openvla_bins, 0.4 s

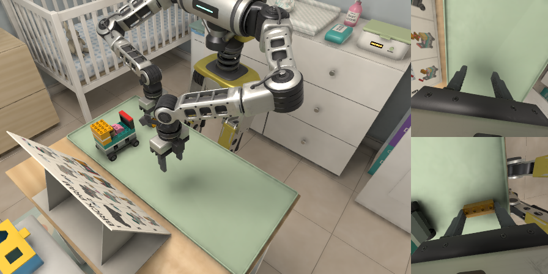R -199 -72 1135, -4 70 71, 64 -53 56, 63. L -105 76 867, -4 70 71, 67 -50 54, 56. Base. Camera 787, 4 -70 -71

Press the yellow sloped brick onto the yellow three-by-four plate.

128 107 105 127 141 141 121 128 128 128 128 128 128 129 128 128 128
